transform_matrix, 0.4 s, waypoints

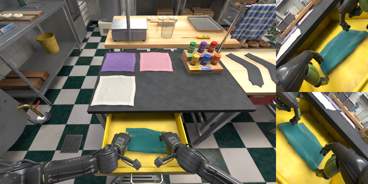R 277 -141 758, 0 -2 -100, 98 22 -1, 53, tips 15 13 124, 24 81 125, 6 81 125, -10 40 66, -21 39 60. L 274 65 754, 0 2 -100, -96 27 0, 54, tips 15 -13 124, 23 -81 125, 6 -81 125, -10 -40 66, -21 -40 59. Base. Head 0 50. Camera 97 0 1411, 64 0 -77, 0 -100 0
right matrix: -0.222 0.975 -0.005 0.277 0.975 0.222 -0.019 -0.141 -0.017 -0.009 -1.000 0.758; gripper: 0.053; thumb: 0.015 0.013 0.124; index: 0.024 0.081 0.125; middle: 0.006 0.081 0.125; ring: -0.010 0.040 0.066; little: -0.021 0.039 0.060
left matrix: -0.273 -0.962 0.001 0.274 -0.962 0.273 0.021 0.065 -0.021 0.004 -1.000 0.754; gripper: 0.054; thumb: 0.015 -0.013 0.124; index: 0.023 -0.081 0.125; middle: 0.006 -0.081 0.125; ring: -0.010 -0.040 0.066; little: -0.021 -0.040 0.059
base: 0.000 0.000 0.000
head: 0.000 0.871

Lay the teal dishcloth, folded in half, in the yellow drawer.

right matrix: -0.209 0.978 -0.005 0.288 0.978 0.209 -0.019 -0.144 -0.017 -0.009 -1.000 0.809; gripper: 0.066; thumb: 0.015 0.005 0.124; index: 0.024 0.089 0.125; middle: 0.006 0.089 0.125
left matrix: -0.240 -0.971 0.007 0.285 -0.971 0.240 0.014 0.067 -0.015 -0.003 -1.000 0.808; gripper: 0.066; thumb: 0.015 -0.005 0.124; index: 0.024 -0.089 0.125; middle: 0.006 -0.089 0.125; ring: -0.010 -0.040 0.065
